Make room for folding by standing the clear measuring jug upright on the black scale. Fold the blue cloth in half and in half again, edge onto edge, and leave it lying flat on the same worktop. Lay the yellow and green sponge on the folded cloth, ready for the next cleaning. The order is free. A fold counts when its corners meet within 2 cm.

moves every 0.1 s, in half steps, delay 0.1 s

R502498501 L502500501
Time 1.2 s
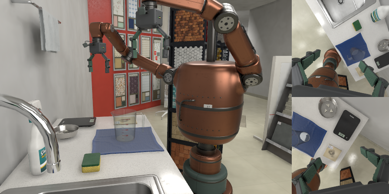C511 R427524570500600500418500558138e471497637 L504501459500600500418500558138e587459482

R502500501
hold
R501504498500502500500
R501508498500506500500
R501512498498508499500
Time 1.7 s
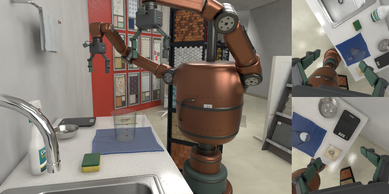C511 R427524570500600500419500559138e470498637 L504501459500600500418500558138e587459482

R501516496498510499500
R500520494498512499500
R500526492499514498500e491522502
R501530490497516497500e488526499
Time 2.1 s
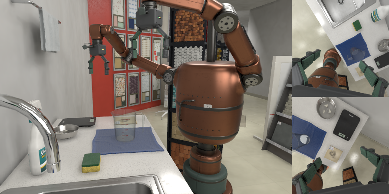C511 R427529569501600499424502565138e470500638 L504501459500600500418500558138e587459482

R502534486497518497500e486532498
R503538482497520497500e486532496
R505540474497520497500e483536493
R509542467497520495500e482534489
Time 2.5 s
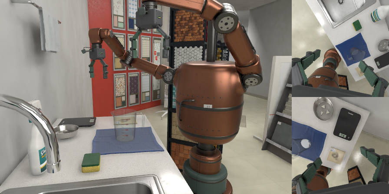C511 R427534566502600497431504572138e467506638 L504501459500600500418500558138e587459482

R512546462497520495500e481536487
R516548455497520495500e478542482
R518550447497520495500e476542475
R523550438499520496500e473544468
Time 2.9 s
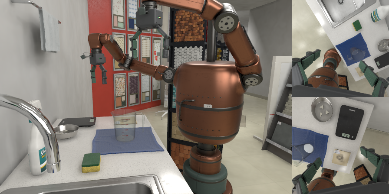C511 R430544557505600495442507581138e464512635 L504501459500600500418500558138e587459482

R529550429499520496500e473540462
R537546421499518496500e472536455
R543544416499518498500e473532452
R551540410499516498500e475526448
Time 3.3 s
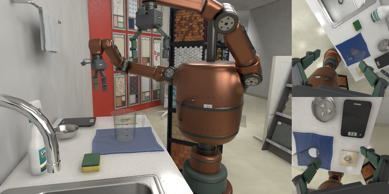C511 R435551546507600495451508587138e459519627 L504501459500600500418500558138e587459482

R556538405501516498500e476522442
R563534403502514501500e475512429
R570530401501512502500e476510425 Le498504499
R576524400501512504500e477500422
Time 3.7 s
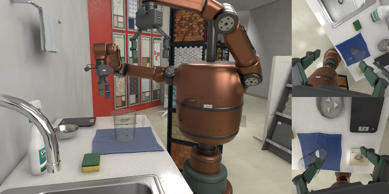C511 R447558527506600496459506591138e454522615 L504501459500600500418500558138e587459482

R581518404500512506500e483494417
R588514410502510509500e485484415
R589510412501508511500e488476414
R592508419503508513500e494468412 L501500498e501502498
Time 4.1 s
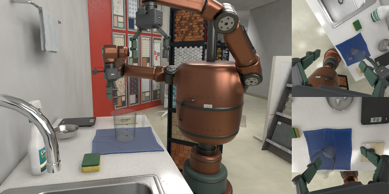C511 R461561511500600498465502594138e451520600 L504501459500600500418500558138e587459482

R592506427502508515500e501460411
R589502437502510517500e505456412
R587500444501508519500e509448418
R583500454499508520500e517438422
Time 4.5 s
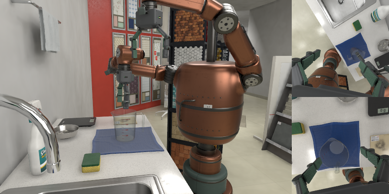C511 R475562501491600500470497595138e452513584 L504501459500600500418500558138e587459482

R574500462498508522500e521432427
R568498470498510524500e524434432
R560496477498510524500e529430435
R554496485497510526500e532430440
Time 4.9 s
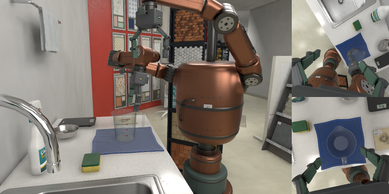C511 R487561495476597501476494597138e456501571 L504501459500600500418500558138e587459482

R544496491495510526500e536428450
R536496495495510526500e539428454
R527494499495510526500e542430457
R522492502493510525500e543432464
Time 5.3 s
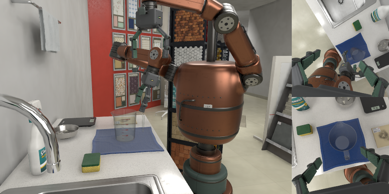C511 R494561494460591500484493598138e463489562 L504501459500600500418500558138e587459482

R515492506494510523500e543436472
R510490509494510523500e542440476
R504490509494510521500e541444480
R502488509492508521500e540448484
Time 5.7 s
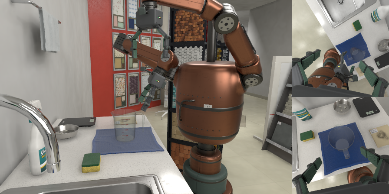C511 R495559495447585500491495599138e470478558 L504501459500600500418500558138e587459482

R500490508493508519500e536450489
R497490510493508517500e533456492
R496490509494506513500e531464494
R496490509495506511500e526470496
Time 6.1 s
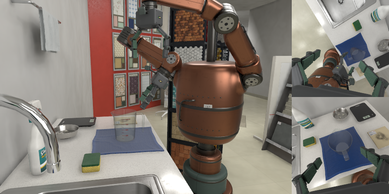C511 R495558496440580499495498600138e476471556 L504501459500600500418500558138e587459482

R496490507496504509500e521476497
R497492505496504507500e518482496
R497494503498502506500
hold
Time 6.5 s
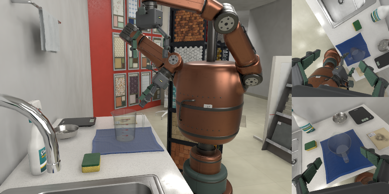C511 R494557498436577499498500600138e479467555 L504501459500600500418500558138e587459482

hold
hold
R489512501
R475526502
R458544501
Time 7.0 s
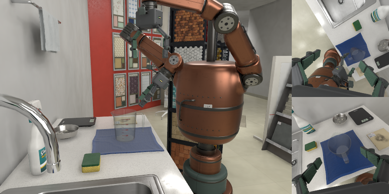C511 R493558498436577499498500600138e478468555 L504501459500600500418500558138e587459482

R446554500
R440560501
R439562503
R439562503e470542511
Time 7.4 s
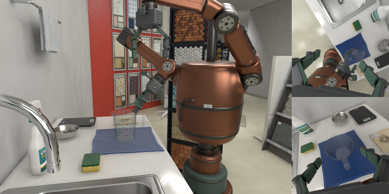C511 R484567498436577499498499600138e472476557 L504501459500600500418500558138e587459482

R444560502498500501500
R452548500
R465538501
R479520501500500500500
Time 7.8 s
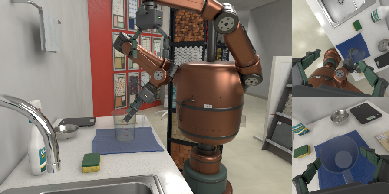C511 R474577498435576499498500600138e468482559 L504501459500600500418500558138e587459482

R489510501
hold
R500500500500500500466
hold
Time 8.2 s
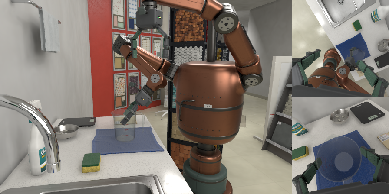C511 R473579498436576499498500600138e467483559 L504501459500600500418500558138e587459482

hold
hold
hold
hold
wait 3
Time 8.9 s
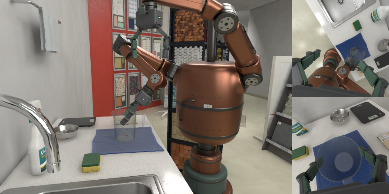C511 R473579498436576499498500600121e467483559 L504501459500600500418500558138e587459482

hold
hold
hold
hold
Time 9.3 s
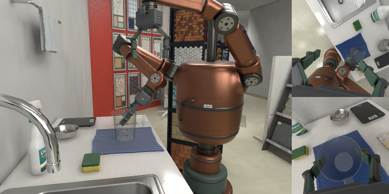C511 R473578498436576499498500600114e467483559 L504501459500600500418500558138e587459482

hold
hold
hold
R495480505
R487458511
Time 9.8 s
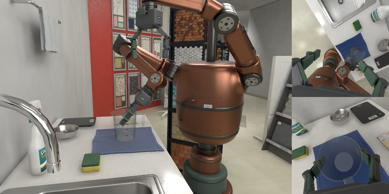C511 R473578498436576499498500600114e467482559 L504501459500600500418500558138e587459482

R472432520
R461422529e496466579
R444428541e491476597
R428446553e486492608
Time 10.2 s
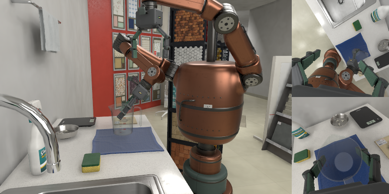C511 R466566502436577499498500600114e466478572 L504501459500600500418500558138e587459482

R413468564
R403486571
R398494574
R397498576
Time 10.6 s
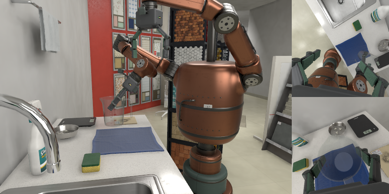C511 R452562512436577499498500600114e462482594 L504501459500600500418500558138e587459482

R397498576e497540619
R397500576e505538615
R397498576
R397500576
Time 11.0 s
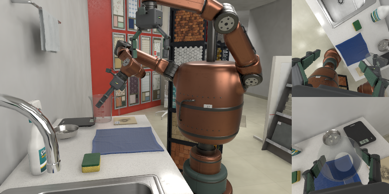C511 R434563525436577499498500600114e462489614 L504501459500600500418500558138e587459482

R397500576
R397498576
R397498576
R397498576
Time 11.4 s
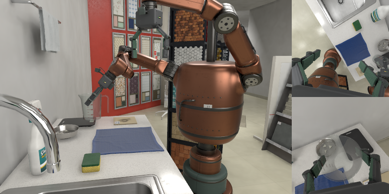C511 R414563540436577499498500600114e465496628 L504501459500600500418500558138e587459482

R400498573
R405500570
R420506560
R435516549
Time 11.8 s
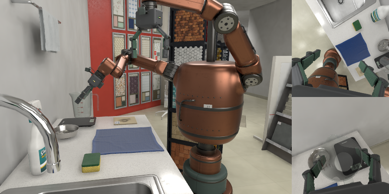C511 R397563552436577499498500600114e468500637 L504501459500600500418500558138e587459482

R451530537
R461542529
R472546521
R481544516498500499500
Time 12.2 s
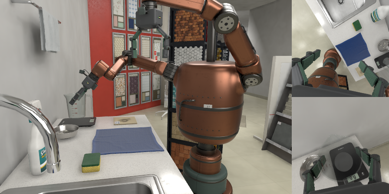C511 R390569558436577499498500600114e469501638 L504501459500600500418500558138e587459482

R492530508
hold
hold
hold
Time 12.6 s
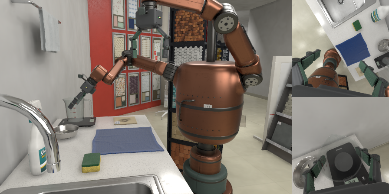C511 R388574559436577498498501600114e469502638 L504501459500600500418500558138e587459482

hold
hold
hold
R502496499
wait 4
R502502501
R502506501501500502500
R502508501
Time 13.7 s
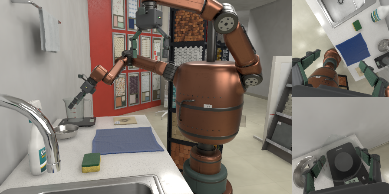C511 R388574559435576499498500600114e469502638 L504501459500600500418500558138e587459482

R502508501
R502508501
R502498501
hold
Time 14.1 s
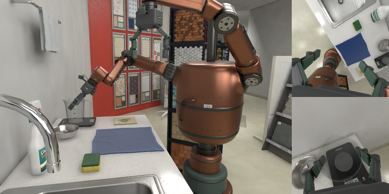C511 R388575559435576499498500600114e468501637 L504501459500600500418500558138e587459482

hold
hold
hold
hold
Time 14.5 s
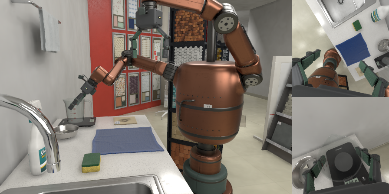C511 R388575559435576499498500600114e469502638 L504501459500600500418500558138e587459482

R500498500500500500524
hold
hold
hold
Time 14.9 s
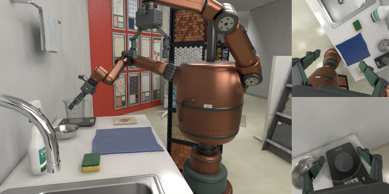C511 R388575559435576499498500600131e469502638 L504501459500600500418500558138e587459482

hold
hold
hold
hold
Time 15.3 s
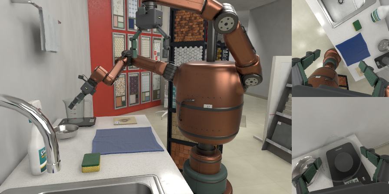C511 R388575559435576499498500600138e469502638 L504501459500600500418500558138e587459482

R502498501 L501502502500500500460
R513484499 L502514517500506500460
R527466501 L501530535500512500460
R548440500 L500550562500518500460
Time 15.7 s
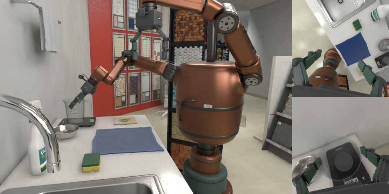C511 R389573559435576499498500600138e469502639 L504504461500600500420500560125e589458481

R564422502 L501568583500524500460e529488483
R572408500 L501580598500528500460e525492482
R577406500501500498460 L500586603500532500460e516496488
R577420483501498490460 L499588605502532501460e504496499
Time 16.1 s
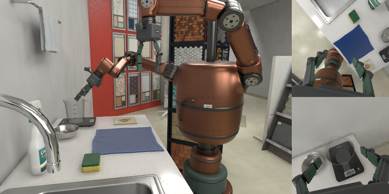C511 R401558559435576498498500600138e473503645 L504516477500600499430501572089e593456479

R577444467504496478460 L499588605502532501460e496500507
R574470447504494468460 L499588605502532501460e489502511
R572488432504494460460 L499588605502532501460
R571496426505494458460 L497588605502532501467
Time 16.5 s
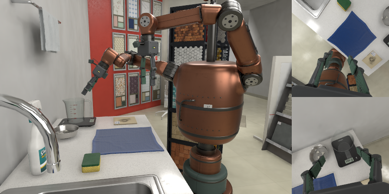C511 R413551552447585498495499600109e471500640 L503532495500600500445501584052e591456481

R572498424504494455460 L499588605502532501500
R571504428504492455460 L499588605502532501500e464516528
R566508431504492455460 L499588605500532500500
R560524437503494457460 L499588605500532500500
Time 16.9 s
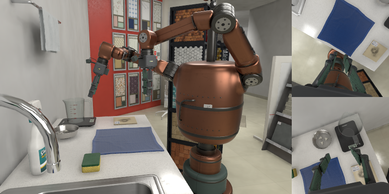C511 R426552538474597498490499599068e466493627 L503549516501600500465501594028e585459486

R555542442504494462460e484472436 L499588605502532501500
R545574454502494469465 L500590595502532501500
R536596464502496476500 L499590582502532501500e456532534
R525610476501498482500 L500598564501522502500e456534532
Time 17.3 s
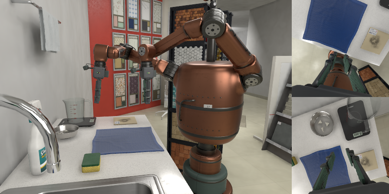C511 R433563530491600500487499599036e463490617 L503563530501600500481500598028e576465492

R519610484500498484500 L500604548501512502500e459536529
R513592489499498487500 L501596529e466536520
R510570492498498491500 L500576515
R506540493 L501546504
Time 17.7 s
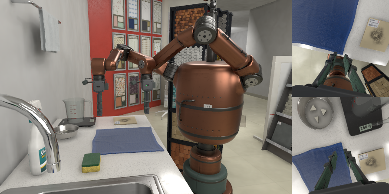C511 R436581528500600500486500599028e460492612 L502580537500600500486500599028e570471496

hold
R502504499500500500500
L502500499500500500500
hold
